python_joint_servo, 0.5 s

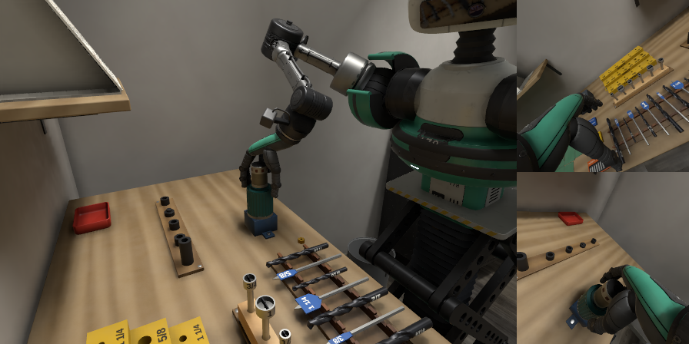R joints 134 40 -125 127 82 -95 152, 427 -187 968, 11 4 -99, 34 -94 0, 70, tips 15 4 125, 24 89 125, 6 90 125, -10 40 66, -22 39 60. L joints 60 104 -26 133 94 -73 37, 391 325 1103, 0 0 -100, -100 0 0, 96, tips 15 12 123, 21 -106 124, 4 -106 125, -13 -107 122, -28 -104 102. Torso joints 236. Base. Camera 699 366 1247, -41 -84 -37, -90 45 -2
right.servo_j([2.344, 0.695, -2.183, 2.223, 1.437, -1.660, 2.649])
right.gripper.move(0.070)
right.move_thumb(0.015, 0.004, 0.125)
right.move_index(0.024, 0.089, 0.125)
right.move_middle(0.006, 0.090, 0.125)
right.move_ring(-0.010, 0.040, 0.066)
right.move_little(-0.022, 0.039, 0.060)
left.servo_j([1.048, 1.824, -0.452, 2.323, 1.633, -1.277, 0.653])
left.gripper.move(0.096)
left.move_thumb(0.015, 0.012, 0.123)
left.move_index(0.021, -0.106, 0.124)
left.move_middle(0.004, -0.106, 0.125)
left.move_ring(-0.013, -0.107, 0.122)
left.move_little(-0.028, -0.104, 0.102)
torso.move(0.236)
base.move(0.000, 0.000, 0.000)

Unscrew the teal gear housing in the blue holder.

right.gripper.move(0.039)
right.move_thumb(0.018, 0.049, 0.116)
right.move_index(0.022, 0.063, 0.123)
right.move_middle(0.006, 0.064, 0.121)
right.move_ring(-0.010, 0.040, 0.063)
right.move_little(-0.021, 0.039, 0.057)
